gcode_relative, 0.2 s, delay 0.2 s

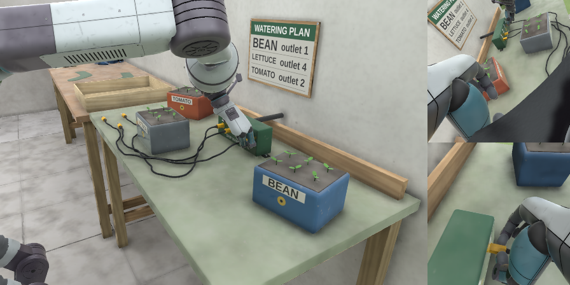R 835 -134 862, 42 21 -88, -9 -96 -28, 2, tips 21 42 132, 27 72 136, 9 56 79. L 639 621 1108, 1 0 -100, -49 87 0, 16, tips 25 -33 133, 25 -84 135, 8 -54 93. Base. Camera 226 -945 1306, 47 79 -40, 86 -51 0

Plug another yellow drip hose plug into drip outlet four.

T1 G91 G1 X0.0 Y0.0 Z0.0 A0.0 B0.0 C0.0 S3.5
T1 M100 (thumb) 1.2 -1.2 0.1
T1 M100 (index) 0.0 2.1 -0.5
T2 G91 G1 X0.0 Y0.0 Z0.0 A0.0 B0.0 C0.0 S16.0
